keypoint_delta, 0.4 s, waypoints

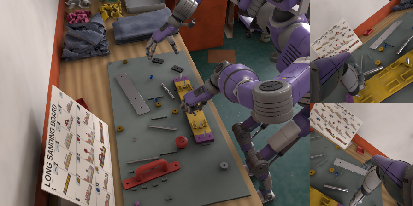R -12 720 1039, 0 100 0, -98 0 -20, 96, tips 15 -12 123, 21 106 124, 4 106 125, -13 107 122. L 91 838 801, -7 100 -1, 99 7 15, 0, tips 18 -36 107, 19 -55 108, 6 -44 63, -10 -42 56. Base. Camera 915, -5 70 72, 100 7 0

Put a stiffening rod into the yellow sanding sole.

R500500500t500500500i500500500m500500500r500500500 L500513505499500500500501497t500495498i501505498m500500500r500501500 B500500500
